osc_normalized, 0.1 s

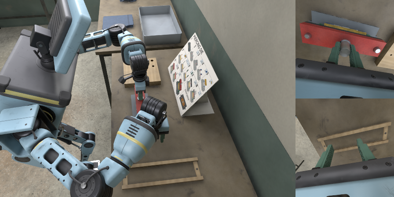R 511 -269 1003, 0 0 -100, 100 0 0, 60. L 481 11 977, 0 0 -100, 0 100 0, 24. Base. Camera 446 -709 1757, 7 66 -75, 99 -11 -1

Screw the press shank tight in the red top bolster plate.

[0.000, 0.000, 0.000, 0.000, 0.000, 0.000, -0.09, 0.000, 0.000, 0.000, 0.004, 0.003, -0.355, 1.00, 0.000, 0.000, 0.000]
